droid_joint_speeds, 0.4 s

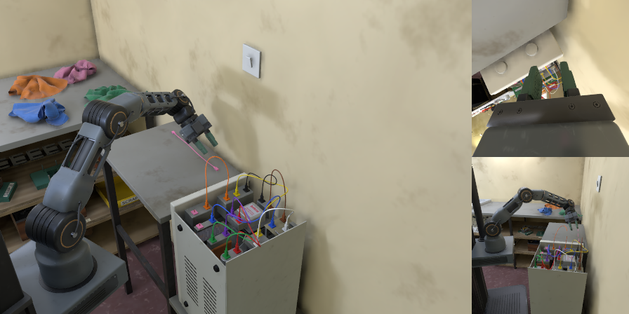R joints -6 42 70 -47 77 -42, 625 -72 133, 4 -72 -70, 88 -31 36, 34. Torso joints 443. Camera -425 -899 968, 69 47 -55, 57 -82 1

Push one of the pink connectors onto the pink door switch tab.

[-0.13, 0.99, -1.11, -0.39, 0.41, -0.94, 0.64, 0.001]
